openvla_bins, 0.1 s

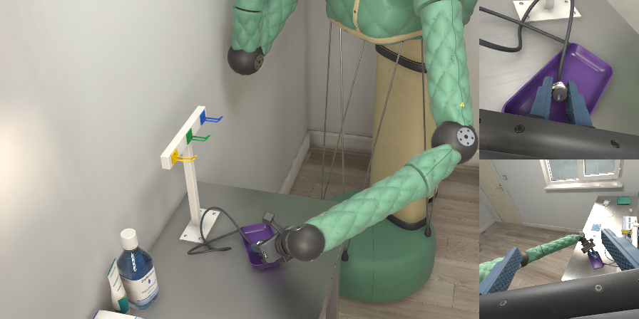R 121 -610 1705, 18 77 -62, -98 14 -11, 110. L 53 227 1696, -49 14 86, 76 -41 51, 19. Camera 1179, -7 -82 -57

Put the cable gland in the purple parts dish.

128 128 128 128 128 128 255 128 128 128 128 128 128 1
